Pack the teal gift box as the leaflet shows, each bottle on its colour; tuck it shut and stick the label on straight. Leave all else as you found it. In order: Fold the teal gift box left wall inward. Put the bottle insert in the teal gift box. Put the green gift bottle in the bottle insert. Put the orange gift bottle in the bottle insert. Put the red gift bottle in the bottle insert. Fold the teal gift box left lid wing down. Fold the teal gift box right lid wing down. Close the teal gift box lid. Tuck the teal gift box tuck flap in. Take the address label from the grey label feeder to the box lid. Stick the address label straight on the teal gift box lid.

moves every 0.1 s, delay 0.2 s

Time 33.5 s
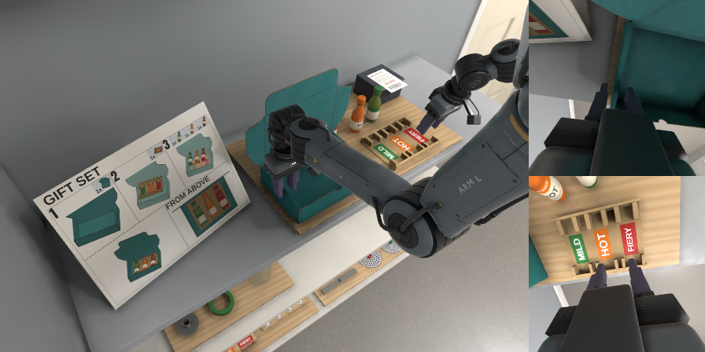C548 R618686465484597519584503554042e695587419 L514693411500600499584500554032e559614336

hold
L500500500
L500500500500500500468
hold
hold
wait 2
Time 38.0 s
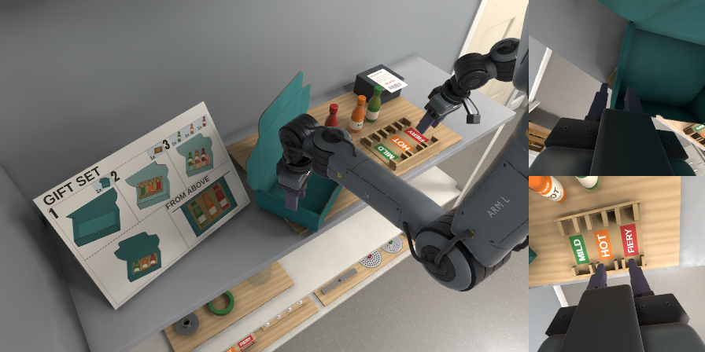C548 R618686466484597519584503555042e695587420 L519686397500600502548498588032e570617323

L498505475507496502500e523500480
L498505468507495503500e526498474
L497504458507495504500e531495473
L497501451506495505500e535492471
L497498443505494507500e536489469
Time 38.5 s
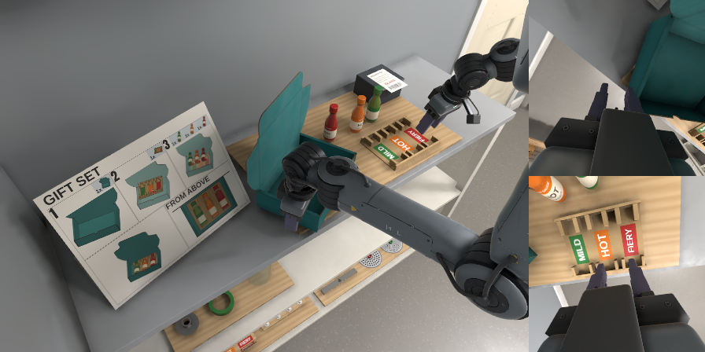C548 R618686466484597519584503555042e695587420 L518689381495599514541490591032e584616311

L497494437504495508500e538485467
L500489433503497508500e537481467
L503484432502498509500e536477468
L506480434500500509500e535474469
L509476437499502508500e531473471
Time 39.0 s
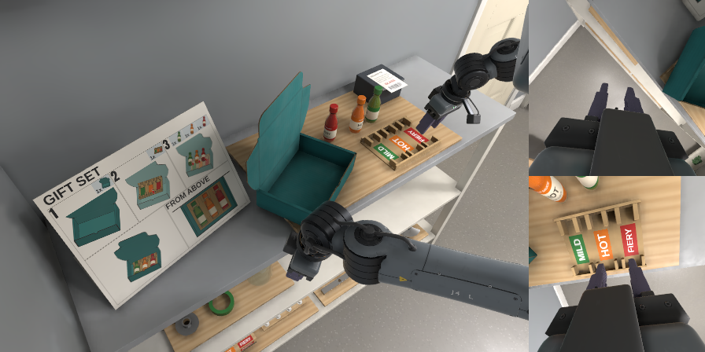C548 R618686466484597518584503555042e695587420 L517684346479596520536489593032e604607293

L510473444499503507500e527472474
L511473452498504506500e524472477
L512475461497505504500e520475481
L511478468497505503500e516478485
L509482477498504502500e512482488
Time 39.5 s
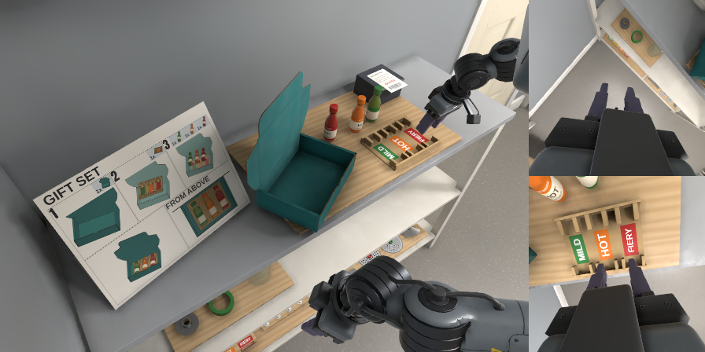C548 R618686466484597518584503555042e695587420 L523669317468593518543497590032e619592280

L508487485499504501500e508487492
L505493491e505492496
L501497497499501500500e502497498
L500500500e500500499
hold
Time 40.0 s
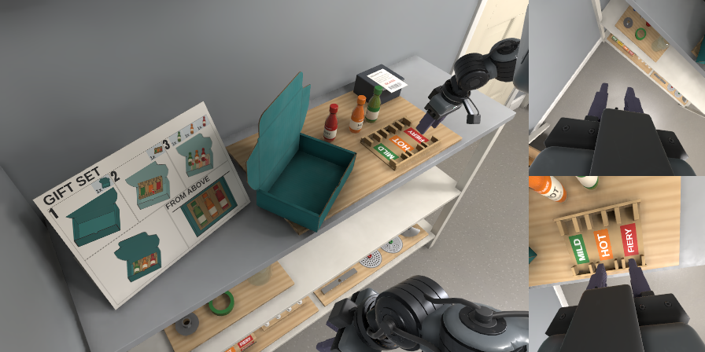C548 R618686466484597519584503555042e695587420 L527663309467593518548500588032e623585276

hold
hold
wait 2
R501511498494500495500
R502521497489500490500
R501524498488500490500
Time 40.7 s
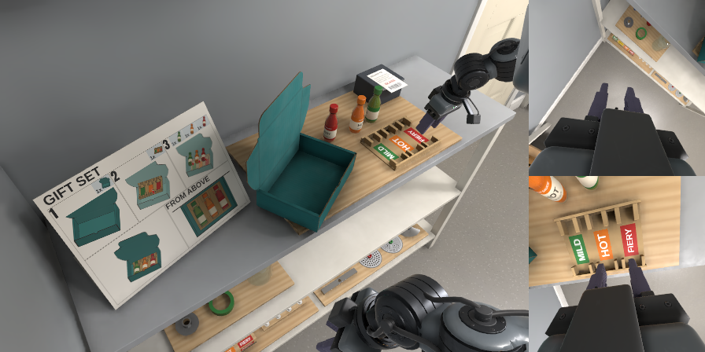C548 R619688465487598515584502555042e693589421 L527663309467593518548500588032e623585276

R503526496489500491500
R502528497493500494500e481517512
R500526499
R501516501
hold
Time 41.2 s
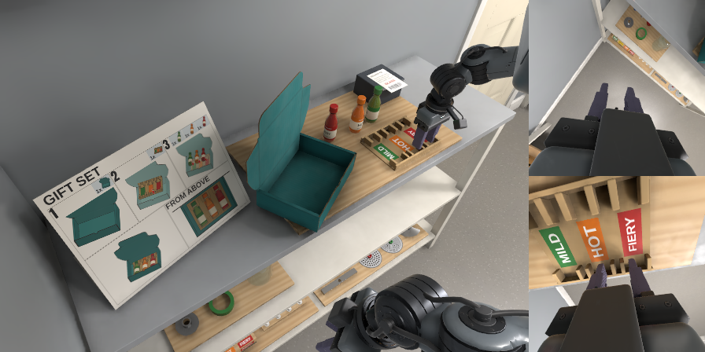C548 R619703464500600500584500555042e682600426 L527663309467593518548500588032e623586276

hold
R500500500500500500460
R500500500500500500460
R500500500500500500460
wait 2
R500500500500500500468
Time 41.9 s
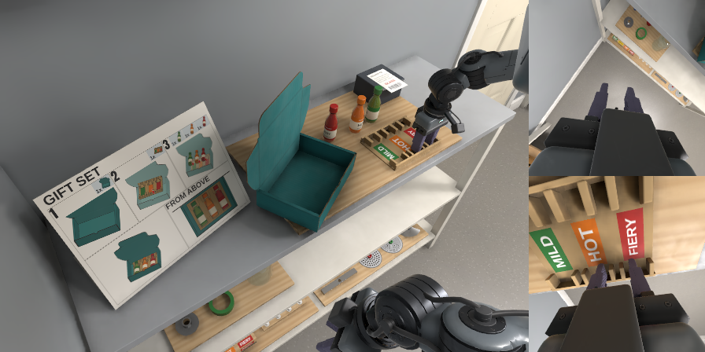C548 R619704464500600500584500555032e681600427 L527663309467593518548500588032e623586275

hold
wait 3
R496478498500499501500
R492457496501498501500
R485453491502496501500
R476457487502494502500
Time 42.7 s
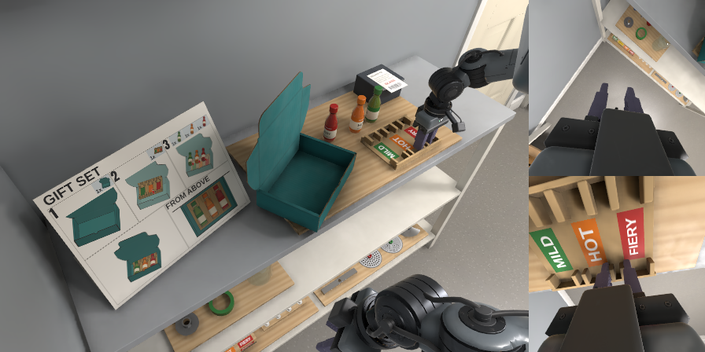C548 R618697464499600500583501556025e683599423 L527663309467593518548500588032e623586275

R471460485502493503500
R469462484503493503500
R466465482503493503500
R463470480503492503500e464515467
R459478478503492503500e482508488
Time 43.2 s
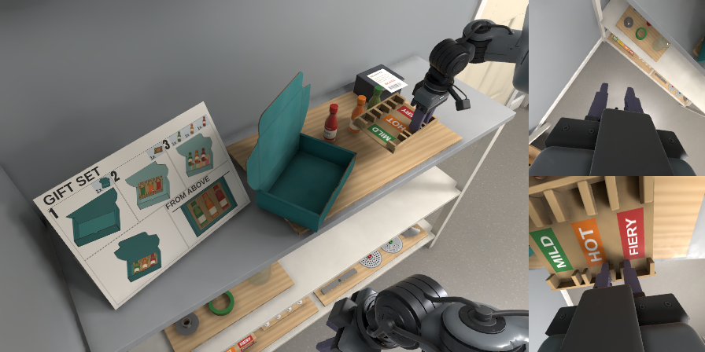C548 R604674456494600505576501565025e674604412 L527663309467593518548500588032e623586276

R456487476503492504500e501504525
R454494477503492504500e505506556
R454500475503493504500e493507568
R455507473502493504500e480506575
R457513475502492504500
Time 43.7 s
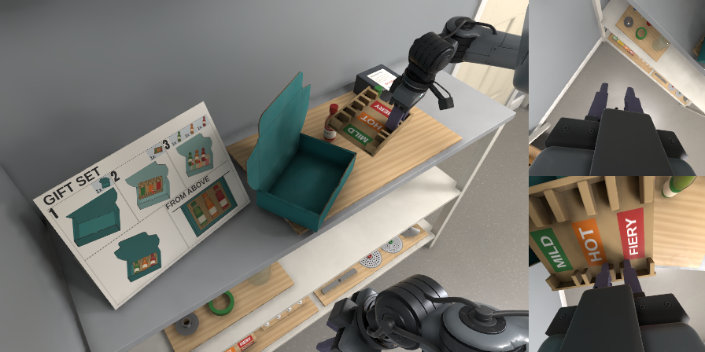C548 R580666444487599510565501576025e668609428 L527663309467593518548500588032e623586276

R459519477502492504500
R460525478502492504500
R462528479502493504500
R466527481502493503500
R479517489501496502500
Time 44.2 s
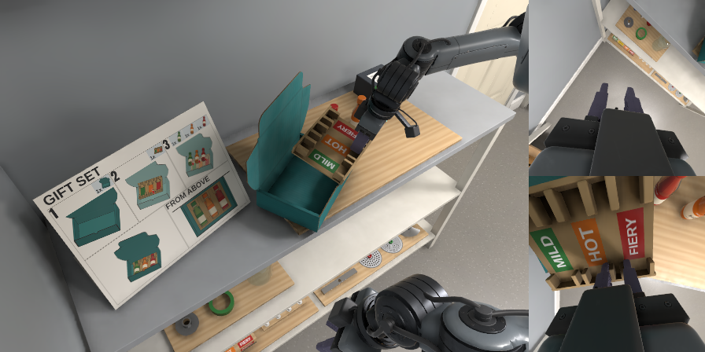C548 R557676430479597513554500584025e643608461 L527663309467593518548500588032e623586276

hold
hold
L500500500
R499500500
hold
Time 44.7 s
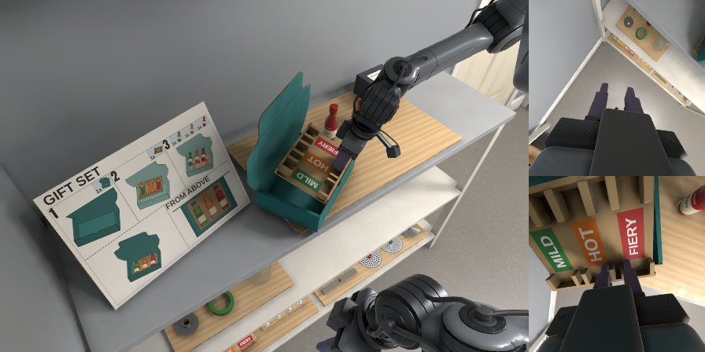C548 R549682427476596514550500587025e636608464 L527663309467593518548500588032e623586276

hold
R490514504498499497500
R481528508496499492500
R486531505494500490500
R497528501494501490500
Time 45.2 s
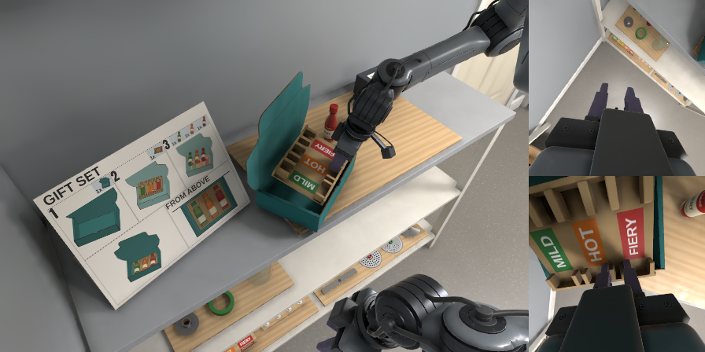C548 R545688428482598510549500587025e632611458 L527663309467593518548500588032e623586276

R503525500495500491500e482505484
R501521499496500493500
R500517499497500494500
R502514499497500496515
R501508500499500498500
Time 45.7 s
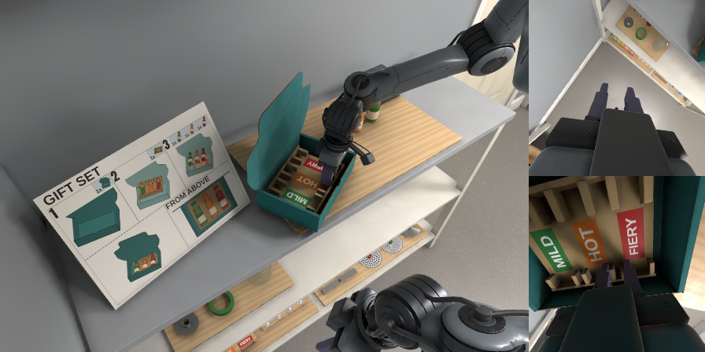C548 R545701428498600501549500587025e623614448 L527663309467593518548500588032e623586275

hold
hold
hold
hold
hold
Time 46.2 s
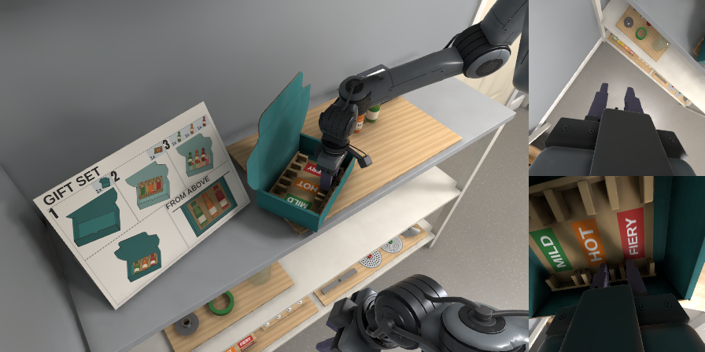C548 R545703428500600500549500587040e621614448 L527663309467593518548500588032e623586275

hold
R499478500
R499456500500500502508
R499450501503500505500
R499451502505500508500
R500451505506500511500
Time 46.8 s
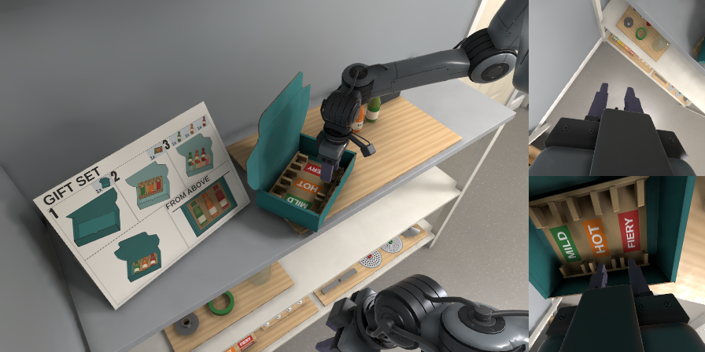C548 R544688428496600502549500587044e627616442 L527663309467593518548500588032e623586275

R504454510507500513500
R512465519508499513500
R519477526507499512500
R522486530506499511500e532460577
R524495530505499510500e528449574
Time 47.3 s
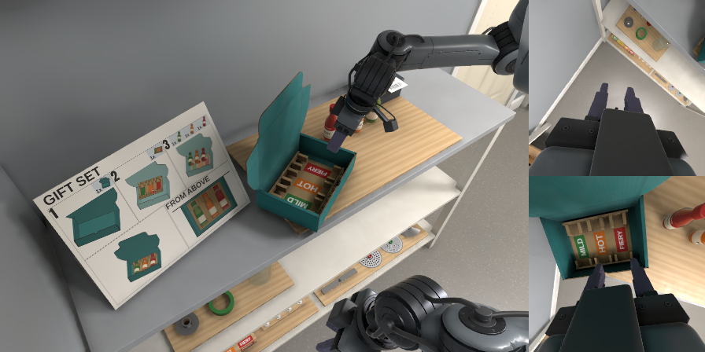C548 R549667436473595514548500588048e643610458 L527663309467593518548500588032e623586275

R525499529504499509500
R525499531504500509500
R525499532504500510500
R528499534505500511500
R530498538506500511500
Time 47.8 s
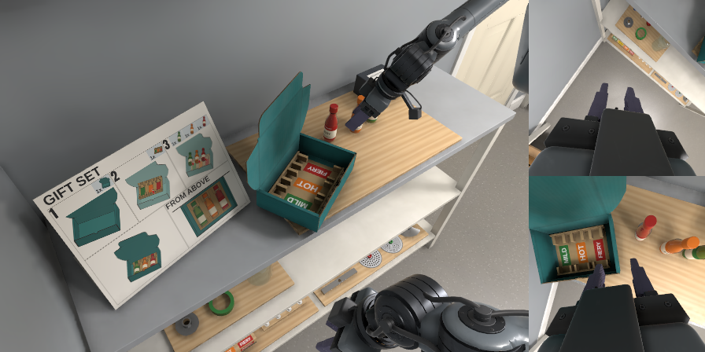C548 R562665452457587522547501588048e653582490 L527663309467593518548500588032e623586275

R531498540507500512500
R531497540507500512500
R531497539506499512500
R531498539506499512500
R531500538507500512500
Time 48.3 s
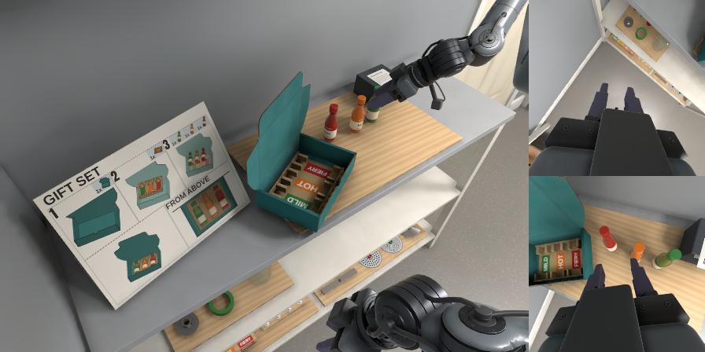C548 R580664474439573531546501589048e665566495 L527663309467593518548500588032e623586275

R531502537507500513500
R526512533507500514500
R519527525508500514500
R509539513507500514500e494551474
R502545504506500513500
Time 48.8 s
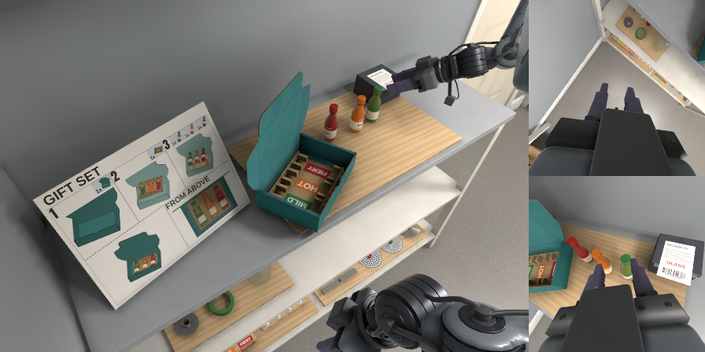C548 R595669493423551539545500589048e669569492 L527663309467593518548500588032e623586275

R498534500505500509500
hold
R500503501
hold
hold
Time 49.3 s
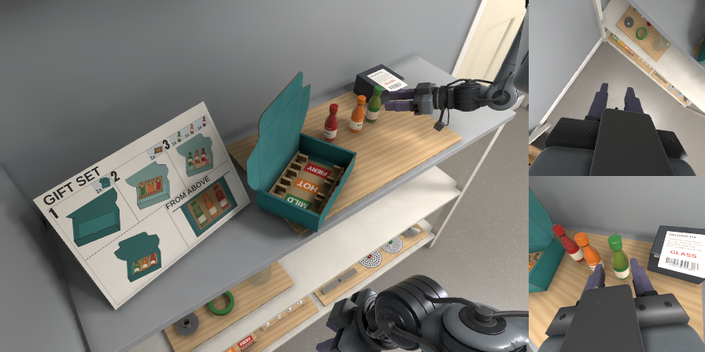C548 R596683494417537541544500590048e666587480 L527663309467593518548500588032e623586275

hold
hold
R490514505
R481527510
R476522511
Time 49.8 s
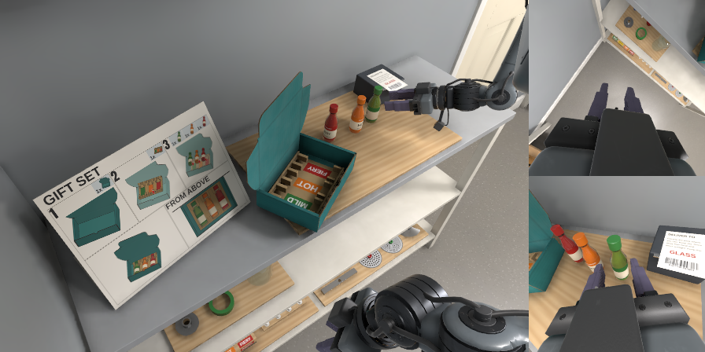C548 R594686495417538541545500589048e665589479 L527663309468593518548500588032e623586275

R479511511
R487504508
hold
R500500499
R500500500500500500487
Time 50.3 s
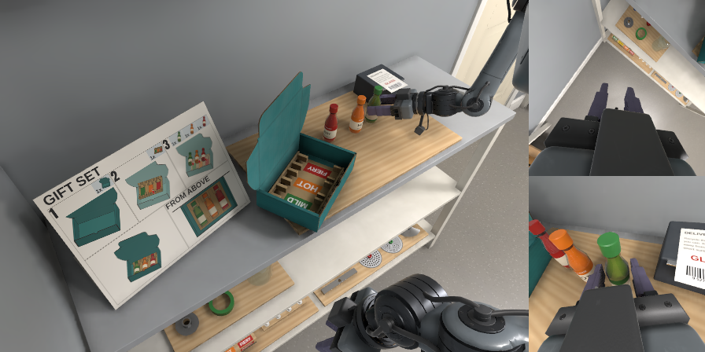C548 R585692499417537542545500589048e659594476 L527663309467593518548500588032e623586275

hold
hold
hold
hold
hold
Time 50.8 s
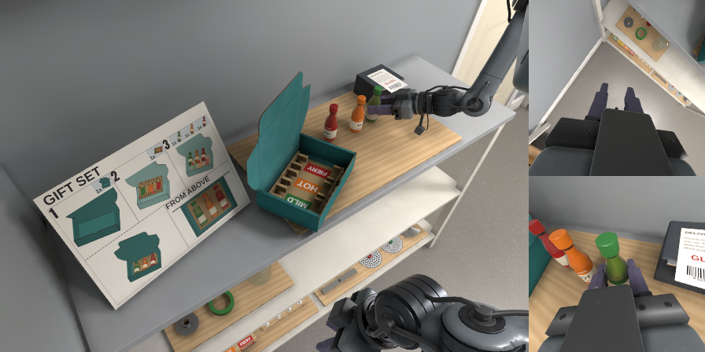C548 R585692499417537542545500589038e659594476 L527663309467593518548500588032e623586275

R500479500499500498490
R500457500498500497490e513458536
R501448503498500495490
R501450501497500493500
R500451499496500493500
R499452499496501493500
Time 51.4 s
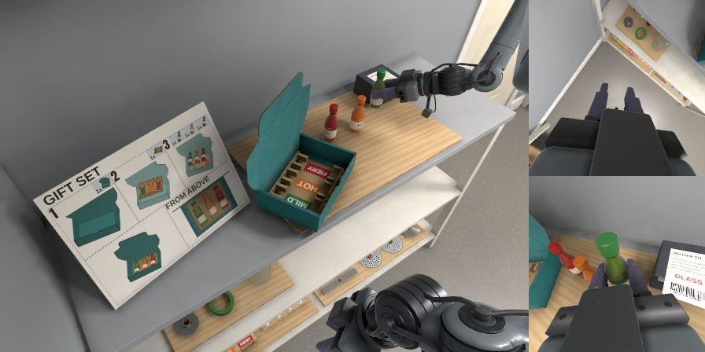C548 R586672499421546540545500589037e665573491 L527663309467593518548500588032e623586275

R495454494496501492500
R490459485495500491500
R481473473495500491500
R474488464495500492500
R471497459495500492500
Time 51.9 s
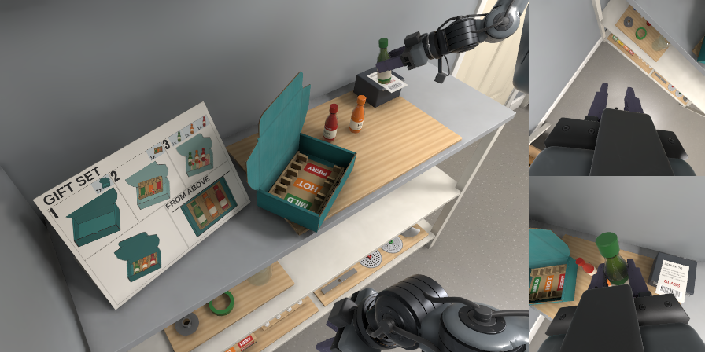C548 R581650492430562537546500589037e668551499 L527663309467593518548500588032e623586275

R471500460496500492500
R470500460496500493500
R471501459496501493500e479535495
R471501459496501493500e475536493
R471501459496500492500
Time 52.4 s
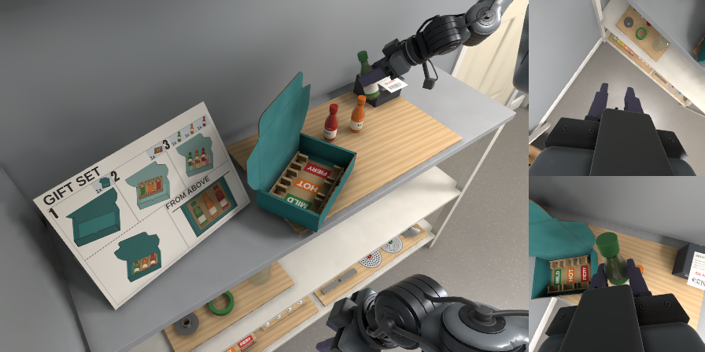C548 R565649470441574531547500588037e660566497 L527663309467593518548500588032e623586275

R471502459495500492500
R471502459495500493500
R471502459496500492500
R473506459496501492500
R475513461496501492500
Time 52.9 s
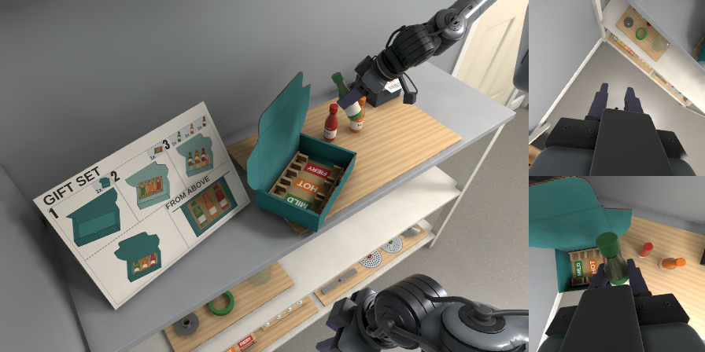C548 R548650447453584525548500588037e647590485 L527663309467593518548500588032e623585276

R475519463496500492500
R476525465495500492500
R478530466495500492500
R479532468496500493500
R478532469496500493500
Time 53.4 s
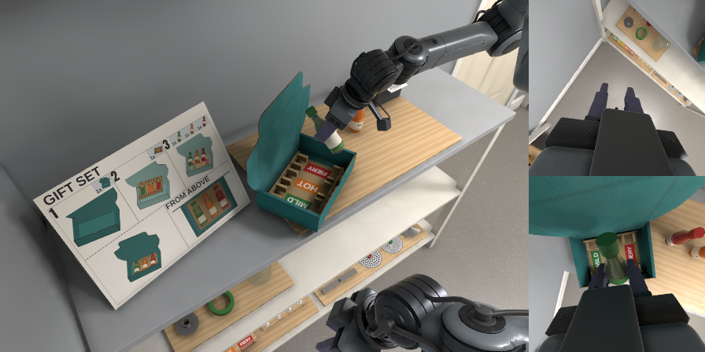C548 R535663427467593518549500587037e634611457 L527663309467593518548500588032e623585276

R479532469496501493500
R481529470496501493500
R488517482
R496505494499500499500
hold
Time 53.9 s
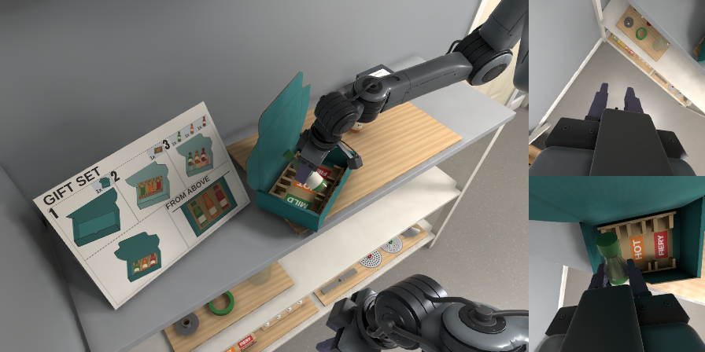C548 R524678411479597512550500587037e618615441 L526663309467593518548500588032e623585276

hold
hold
R500499501
hold
hold
hold
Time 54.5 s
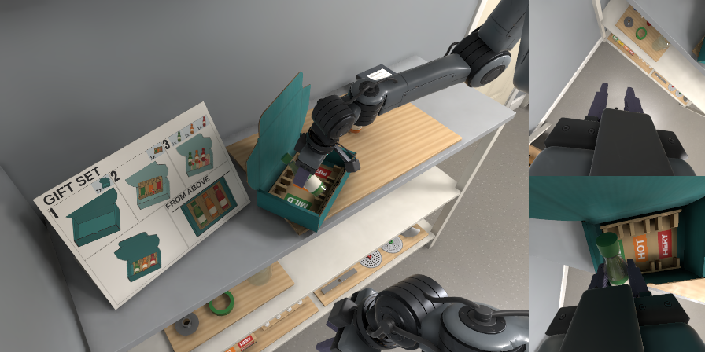C548 R524679412479597512550500587037e618615441 L527663309467593518548500588032e623585276

hold
hold
R500499501
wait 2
R500500500
hold
R500503500500500499506
R497517502497500494500
R494531503494499489500
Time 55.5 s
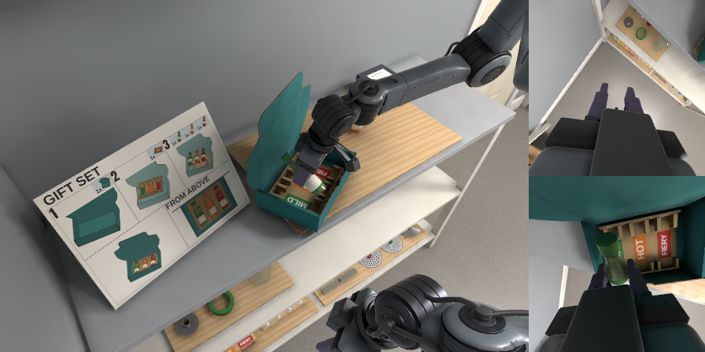C548 R524679412479597512550500587037e618615440 L527663309467593518548500588032e623585276

R496533501493499488500
R498528500493500489500
R500523500495500492500
R501519499497500495500
R501516500
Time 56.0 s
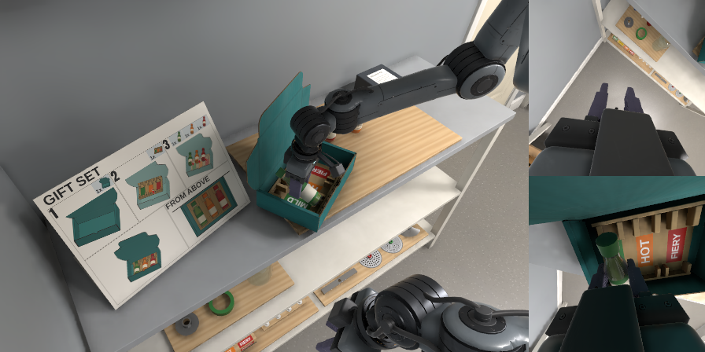C548 R523694413498600501549500587038e608614428 L527663309467593518548500588032e623585276

R500513501500500499500
R500512500500500500506
R501512500501500501510
hold
R501503501
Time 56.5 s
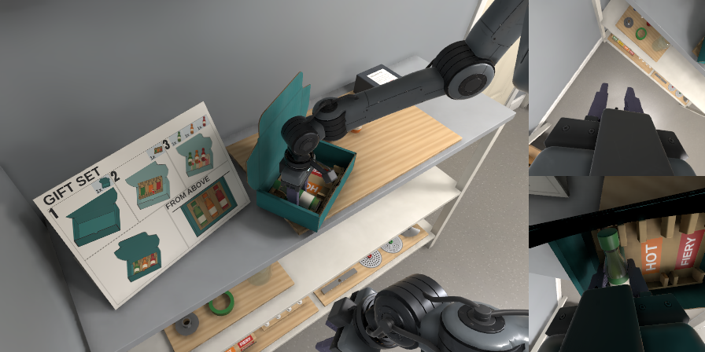C548 R522702413502600498549500587038e603613427 L527663309467593518548500588032e623585276

hold
hold
hold
hold
R498479505503499506510
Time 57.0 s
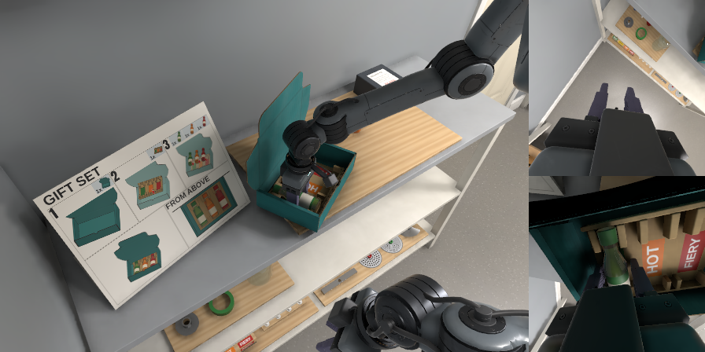C548 R523703413501600499549500587048e604613427 L527663309467593518548500588032e623585276

R498460511506499513500
R502463522507498516500
R504473532507496516500e534500544
R508478537507496516500
R514480538507498517500
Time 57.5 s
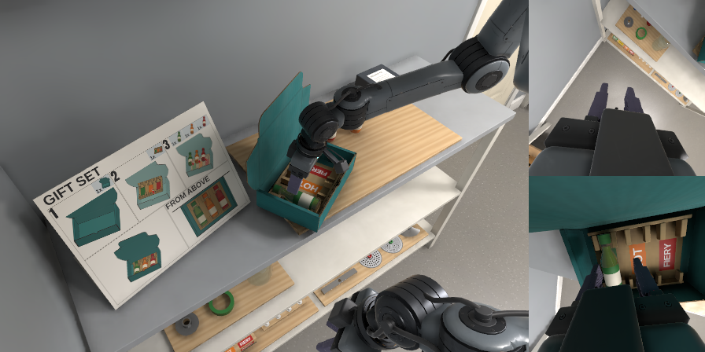C548 R523688422479597509546502589058e619615441 L527663309467593518548500588032e623585275

R524484535507500517500
R532487533506502517500
R537489532505503518500
R539490532505504517500
R540490532505504517500
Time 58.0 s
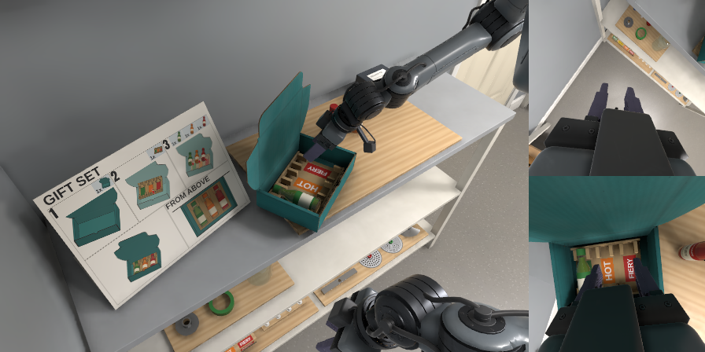C548 R537679441450584521545505589058e639604470 L527663309467593518548500588032e623585275

R541490531506504517500
R542489532506505517500
R541488532506505518500
R541488532506504518500
R541490532506504517500
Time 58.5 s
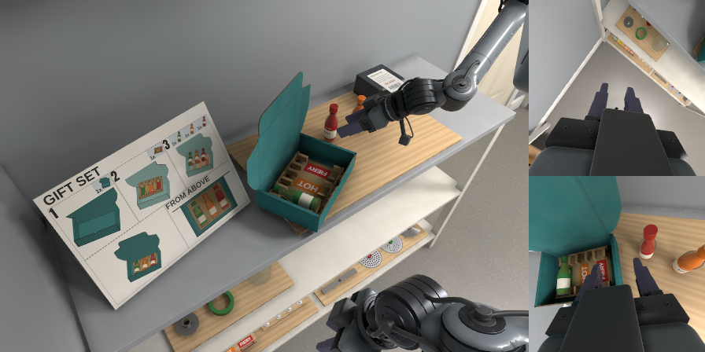C548 R559673457428562533550512586058e658592479 L527663309467593518548500588032e623585275

R540493533507506516500e517494496
R537498533509509513500e511503490
R524511527509512506500e505516479
R510523522509514500500e500527467
R500530517509515495500e494532460
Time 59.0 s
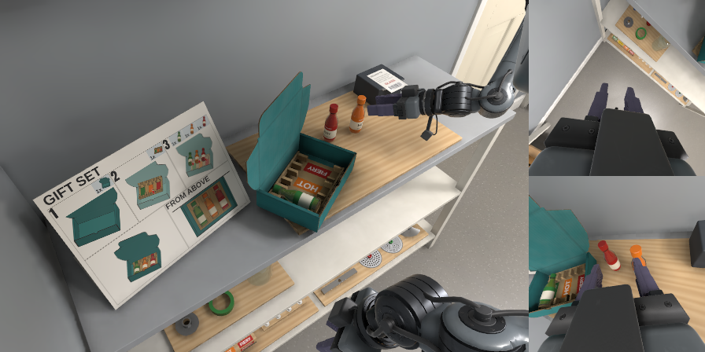C548 R579672474422538549558513581058e666591475 L527663309468593518548500588032e623586275

R497530513508515493500e491531459
R498519507504510495500e493519473
hold
hold
hold
